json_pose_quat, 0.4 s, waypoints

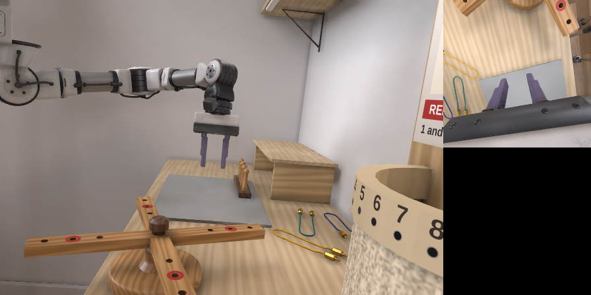R 661 -346 159, -11 -18 -98, -85 52 0, 38. Base. Camera 247 -1033 331, 53 83 -16, 85 -52 9
{"arm": {"position": [0.661, -0.346, 0.159], "rotation": [0.092, 0.485, -0.868, 0.051], "gripper": 0.038}, "base": [0.000, 0.000, 0.000]}

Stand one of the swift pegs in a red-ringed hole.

{"arm": {"position": [0.707, -0.309, 0.157], "rotation": [0.095, 0.669, -0.732, 0.088]}}
